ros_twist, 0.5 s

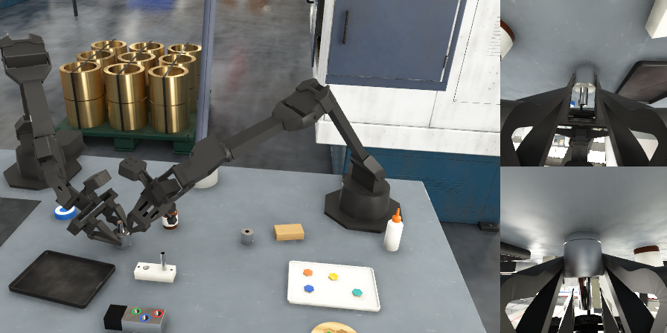R 342 -97 29, 14 82 -56, -98 17 0, 39. L 347 -61 73, -12 -63 -77, 99 -17 -2, 36. Camera 1200 336 724, -87 -14 -48, -17 98 3

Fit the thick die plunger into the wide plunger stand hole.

right_twist: {linear: {x: 0.000, y: 0.000, z: 0.000}, angular: {x: 0.00, y: 0.00, z: 0.00}}
right_gripper: {position: 0.029}
left_twist: {linear: {x: 0.000, y: -0.051, z: -0.004}, angular: {x: -0.02, y: -0.03, z: 0.01}}
left_gripper: {position: 0.031}
